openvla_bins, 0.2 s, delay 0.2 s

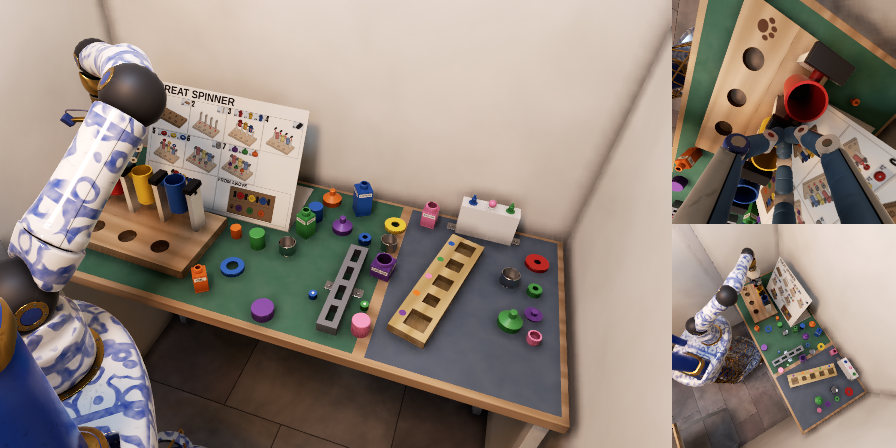R -494 -145 1153, -5 75 66, 34 -61 71, 0, tips 0 -6 145, 6 3 146, -5 3 145. Base. Camera 838, 5 -75 -66

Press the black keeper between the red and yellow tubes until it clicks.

152 130 118 128 128 128 1 128 128 128 128 128 128 128 128 128 128 128 128
